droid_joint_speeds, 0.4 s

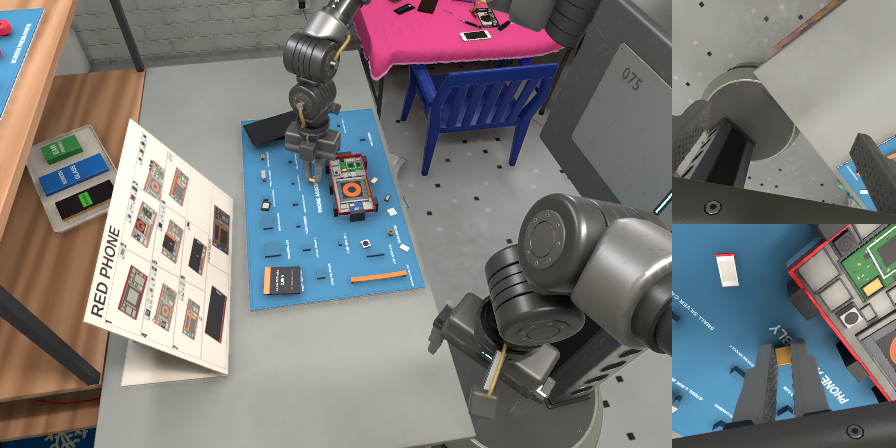R joints 92 51 -122 99 -54 -1 77, 500 -381 32, 5 9 -99, -86 51 0, 13. L joints 124 27 -117 133 -62 15 -132, 401 189 245, 0 0 -100, 59 -81 0, 110. Torso joints 754. Base. Camera 623 349 836, -14 -58 -80, -97 23 0

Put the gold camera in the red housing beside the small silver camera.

[-0.37, 0.50, 0.19, -0.03, 0.89, 0.35, -0.54, 0.93, 0.00, 0.00, 0.00, 0.00, 0.00, 0.00, 0.00, 0.00, 0.000, 0.000, 0.000, 0.000]
